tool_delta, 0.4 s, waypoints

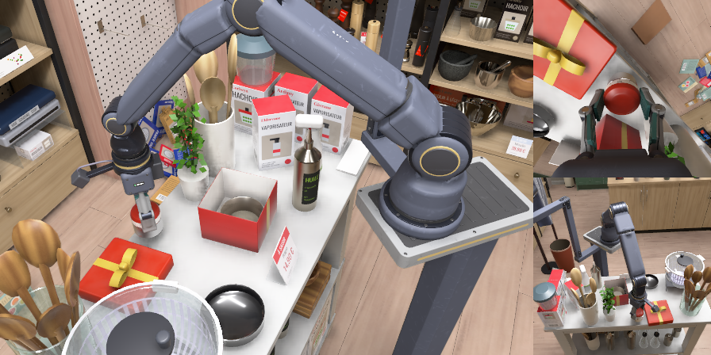R -232 698 642, 0 100 0, -36 0 93, 55. Camera 761, 0 69 73, 100 0 0

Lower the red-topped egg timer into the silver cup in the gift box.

R457473430500499481487
